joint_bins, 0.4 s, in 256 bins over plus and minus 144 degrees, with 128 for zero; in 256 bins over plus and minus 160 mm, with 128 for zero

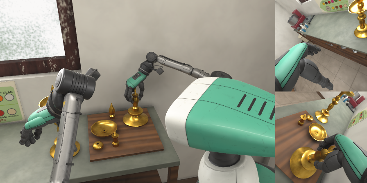R joints 132 84 -104 81 119 -78 -51, 526 -465 921, -1 -1 -100, 67 74 -1, 31, tips 15 24 125, 24 69 125, 6 70 126, -10 40 66, -22 39 60. L joints 120 35 -52 99 73 -115 53, 520 133 1139, 0 0 -100, -100 0 0, 96, tips 15 12 123, 21 -106 124, 4 -106 125, -13 -107 122, -28 -104 102. Torso joints 129. Base. Camera 143 514 1568, 31 -81 -50, -94 -35 -1

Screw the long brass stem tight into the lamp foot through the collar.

131 127 124 126 130 127 125 36 128 135 126 127 127 127 128 126 126 128 128 126 129 128 125 128 128 128 128 128 128 128 255 128 128 128 128 128 128 128 128 128 128 128 128 128 128 128 129 128 128 128
